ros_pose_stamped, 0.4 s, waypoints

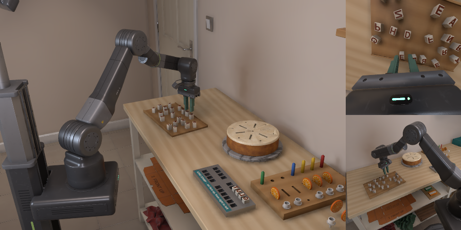R 514 464 71, 0 -1 -100, -67 75 0, 25. Base. Camera 340 -1179 802, 5 91 -42, 100 -7 -4
pose: {position: {x: 0.5143, y: 0.4642, z: 0.0706}, orientation: {x: 0.357, y: -0.934, z: 0.003, w: 0.002}}
gripper: {position: 0.0251}
base: {forward: 0.0000, left: 0.0000, turn_left: 0.000}

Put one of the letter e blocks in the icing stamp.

pose: {position: {x: 0.5086, y: 0.5043, z: 0.0610}, orientation: {x: 0.381, y: -0.925, z: -0.002, w: -0.001}}
